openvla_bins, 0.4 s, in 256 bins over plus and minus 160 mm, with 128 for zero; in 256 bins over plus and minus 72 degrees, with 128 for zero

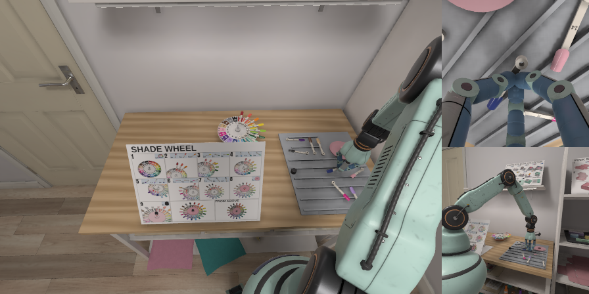R 484 83 823, 0 60 80, 28 77 -58, 0, tips 0 -8 146, 5 4 146, -5 4 146. Base. Camera 741, 0 -62 -78

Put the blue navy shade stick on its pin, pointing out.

114 115 119 128 125 125 61 128 128 128 128 128 128 128 128 128 128 128 128
